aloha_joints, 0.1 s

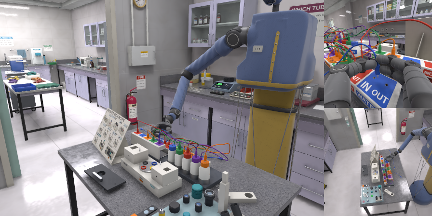R joints -15 59 -31 94 25 25 143, 652 -468 114, 89 46 -5, 45 -89 -4, 2, tips 0 -15 159, 15 5 160, -15 14 161. Torso joints 918. Base. Camera 1669 499 690, -71 -65 -27, -68 74 -1
[-0.257, 1.024, -0.539, 1.648, 0.428, 0.435, 2.493, 0.01, 0.000, -0.015, 0.159, 0.015, 0.005, 0.160, -0.015, 0.014, 0.161, 0.918, 0.000, 0.000, 0.000]

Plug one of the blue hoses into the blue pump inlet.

[-0.257, 1.024, -0.539, 1.648, 0.428, 0.435, 2.493, 0.00, 0.000, -0.010, 0.156, 0.015, 0.002, 0.159, -0.015, 0.009, 0.159, 0.918, 0.000, 0.000, 0.000]
